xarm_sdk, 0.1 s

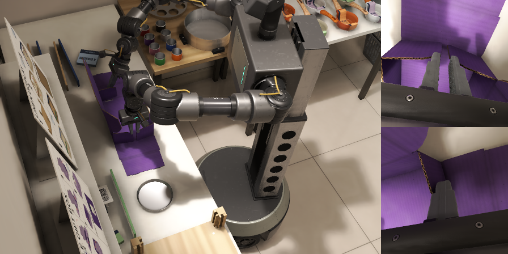R 627 -179 64, 42 31 -85, 21 -95 -24, 0. L 540 78 78, 0 1 -100, 98 22 1, 15. Base. Camera 580 1294 1675, -13 -60 -79, -99 14 6
right.set_servo_cartesian([626.6, -179.4, 64.1, -164.1, -27.3, 5.1])
right.set_gripper_position(0)
left.set_servo_cartesian([539.8, 77.9, 78.1, 179.7, -0.4, 102.8])
left.set_gripper_position(115)
base.move(0.0, 0.0, 0.0)

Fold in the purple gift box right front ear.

right.set_servo_cartesian([621.7, -186.7, 66.5, -165.2, -24.7, 6.3])
right.set_gripper_position(3)
left.set_servo_cartesian([541.8, 77.4, 64.9, 180.1, -0.2, 102.7])
left.set_gripper_position(140)
